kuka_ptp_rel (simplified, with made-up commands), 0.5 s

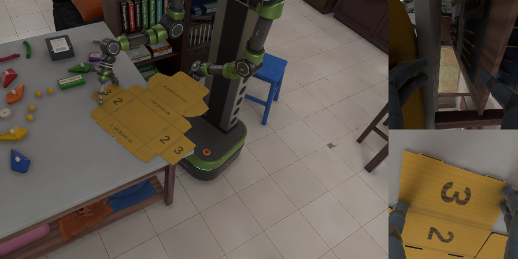R joints 10 4 92 23 -63 142, 547 -262 765, 0 -1 -100, -92 -40 1, 126, tips 0 -76 145, 12 75 146, -12 75 146. L joints -90 -5 65 -51 -59 102, 287 -116 685, 96 -25 -11, -10 4 -99, 73, tips 0 46 146, 12 -44 147, -12 -44 147. Torso joints 619. Base. Camera 1152 743 1886, -51 -38 -77, -68 73 9

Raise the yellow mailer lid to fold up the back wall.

R: PTP_REL {A1 0.00, A2 0.04, A3 -0.15, A4 0.02, A5 0.08, A6 -0.04}
R: GRIP(118.5)
R: SET_thumb({thumb_x 0.0, thumb_y 1.2, thumb_z 0.2})
R: SET_index({index_x 0.0, index_y -0.9, index_z 0.8})
R: SET_middle({middle_x 0.0, middle_y -1.1, middle_z 0.8})
L: PTP_REL {A1 8.80, A2 -5.84, A3 29.58, A4 20.47, A5 -15.08, A6 -25.83}
L: GRIP(72.5)
